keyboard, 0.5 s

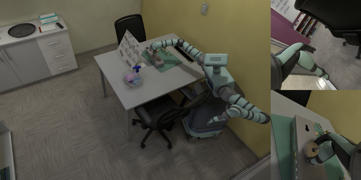R 252 1356 1765, 0 100 0, 40 0 92, 52, tips 11 7 104, 20 72 105, 5 72 105. L 649 1265 762, 0 100 0, 99 0 16, 81, tips 13 10 103, 18 -89 104, 3 -89 105. Base. Camera 1440, 2 75 66, 100 -2 0

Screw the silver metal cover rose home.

R> d1 r1 w1 q37 z11 thumb 1 -5 0 index 0 5 0 middle 1 7 0
